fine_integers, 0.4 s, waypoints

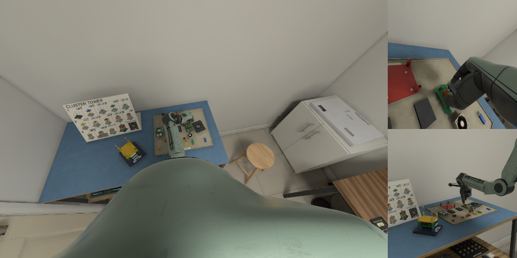R 687 -77 68, 8 -12 -99, 56 -81 14, 25, tips 20 25 149, 20 87 150, 8 52 89, -13 49 80. Base. Camera 97 -14 912, 52 -11 -85, -20 -98 0
68674,-7706,6797,28703,8940,582,2497,1952,2549,14855,1980,8681,14991,836,5233,8937,-1336,4863,7982,0,0,0

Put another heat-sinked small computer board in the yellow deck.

68652,-7449,5698,29723,2213,754,2514,1971,2545,14855,1970,8691,14988,828,5213,8914,-1334,4863,7994,-2,0,-4
